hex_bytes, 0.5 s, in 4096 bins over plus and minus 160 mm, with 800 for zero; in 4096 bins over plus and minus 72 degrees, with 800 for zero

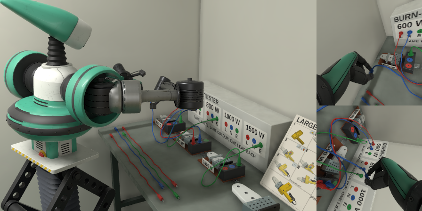R 148 569 1531, 78 62 -2, -4 9 100, 1, tips 14 35 125, 16 58 126, 6 44 67, -10 42 60, -21 41 55. L -103 585 1716, 20 98 6, -30 11 -95, 1, tips 13 -35 124, 16 -59 126, 7 -44 68, -10 -42 61, -22 -41 55. Base. Camera 1559, -1 34 94, 100 2 0

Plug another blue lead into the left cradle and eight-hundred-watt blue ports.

7DFA44A2C69D7E5665FFF800800800800800800800800800800800800800800800CDB737A517C7A9F6F0FFF800800800800800800800800800800800800800800800800800800
